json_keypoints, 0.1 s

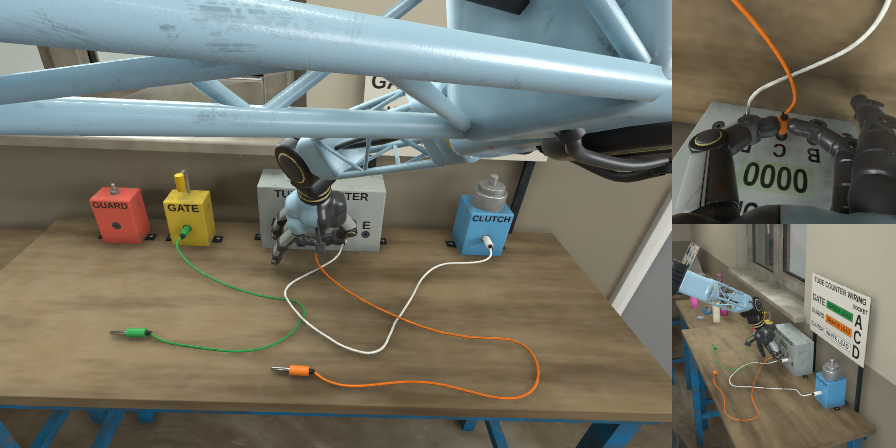R 751 227 853, 36 23 -91, -68 73 -9, 7, tips 0 -17 159, 30 95 176, 0 14 161, -30 95 176. Base. Camera 237 -231 1342, 65 53 -54, 65 -76 4
{"arm": {"points": [708.6, 199.3, 961.2, 760.8, 217.1, 853.7, 742.1, 236.9, 851.4], "thumb": [0.0, -16.7, 158.8], "index": [30.3, 94.7, 176.5], "middle": [0.0, 13.8, 160.7], "ring": [-30.3, 94.7, 176.3]}, "base": [0.0, 0.0, 0.000]}

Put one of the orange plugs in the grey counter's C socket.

{"arm": {"points": [708.9, 199.7, 961.0, 762.2, 216.3, 853.7, 741.3, 238.5, 851.1], "thumb": [0.0, -18.9, 158.7], "index": [30.3, 93.7, 176.5], "middle": [0.0, 14.6, 160.4], "ring": [-30.3, 95.0, 176.1]}}
